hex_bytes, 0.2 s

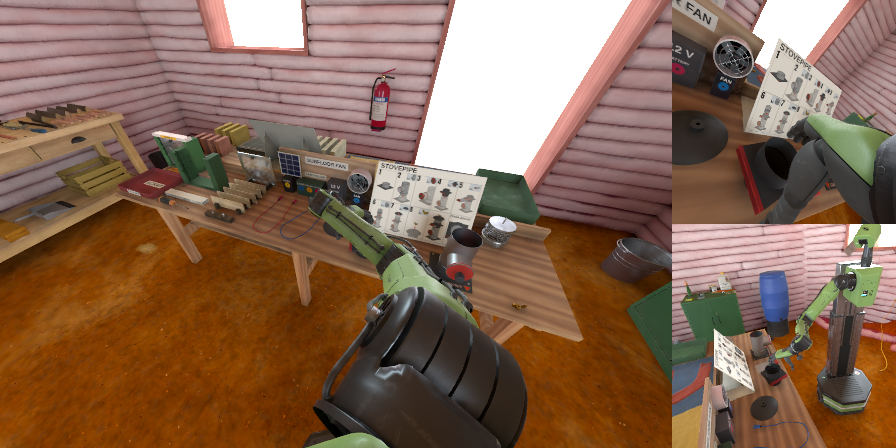R 64 574 621, 15 99 5, 80 -15 58, 96, tips 15 -20 118, 21 114 119, 4 115 121, -12 115 116. Base. Head -55 42. Camera 724, 0 66 75, 100 0 0

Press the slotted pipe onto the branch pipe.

7F08B27F67F5905A98000800800800800800800800800800800800800800800800800800
